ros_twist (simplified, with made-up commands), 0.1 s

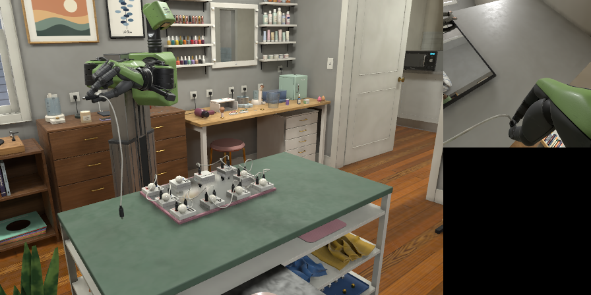R 288 -795 1292, -52 -69 -50, 4 -60 80, 1, tips 14 35 124, 16 57 126, 7 45 66, -10 42 58. Base. Camera 844 -1531 1415, -29 91 -29, 96 29 -2

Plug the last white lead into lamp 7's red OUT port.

twist: {linear: {x: 0.021, y: -0.012, z: 0.007}, angular: {x: -0.27, y: -0.65, z: 0.04}}
gripper: {position: 0.000}
thumb: {thumb_x: 0.000, thumb_y: 0.000, thumb_z: 0.000}
index: {index_x: 0.000, index_y: 0.000, index_z: 0.000}
middle: {middle_x: 0.000, middle_y: 0.000, middle_z: 0.000}
ring: {ring_x: 0.000, ring_y: 0.000, ring_z: 0.000}
cmd_vel: {linear: {x: 0.000, y: 0.000}, angular: {z: 0.00}}
